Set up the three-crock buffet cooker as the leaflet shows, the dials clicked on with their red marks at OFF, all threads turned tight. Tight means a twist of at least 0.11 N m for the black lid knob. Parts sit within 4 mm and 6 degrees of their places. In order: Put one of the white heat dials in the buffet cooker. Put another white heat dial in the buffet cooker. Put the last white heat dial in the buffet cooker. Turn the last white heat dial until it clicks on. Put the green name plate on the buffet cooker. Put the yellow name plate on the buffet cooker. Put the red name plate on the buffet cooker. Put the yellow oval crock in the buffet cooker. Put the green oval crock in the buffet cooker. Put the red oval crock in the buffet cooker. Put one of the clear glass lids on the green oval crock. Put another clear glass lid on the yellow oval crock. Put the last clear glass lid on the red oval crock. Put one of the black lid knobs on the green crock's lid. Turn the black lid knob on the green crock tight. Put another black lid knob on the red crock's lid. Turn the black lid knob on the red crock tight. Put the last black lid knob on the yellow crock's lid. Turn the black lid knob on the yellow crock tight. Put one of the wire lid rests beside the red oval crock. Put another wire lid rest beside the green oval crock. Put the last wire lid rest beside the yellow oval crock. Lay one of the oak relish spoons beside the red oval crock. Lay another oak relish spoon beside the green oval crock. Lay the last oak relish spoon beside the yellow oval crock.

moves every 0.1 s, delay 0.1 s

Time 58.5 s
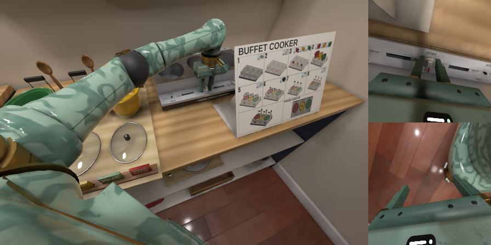C550 R567729184487597478414500551110e593606196 L527592375501600500405501468029e467546335 E530550

hold
L499507500
L499503500
L499500500
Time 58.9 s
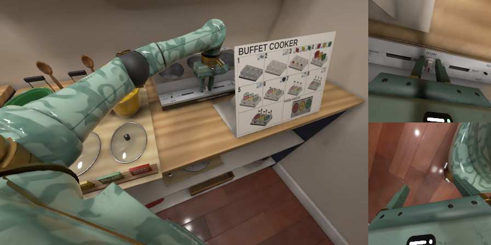C550 R567729184487597478414500551110e593606195 L527592374501600500405501468029e467546335 E530550

L499497500
L499496500
hold
hold
L499496500500500500515
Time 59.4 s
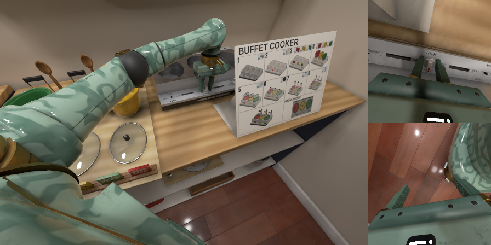C550 R567729184487597478414500551110e593606195 L527592374501600500405501468029e466546334 E530550

hold
hold
L500499499500500501500
L500494498500499501500
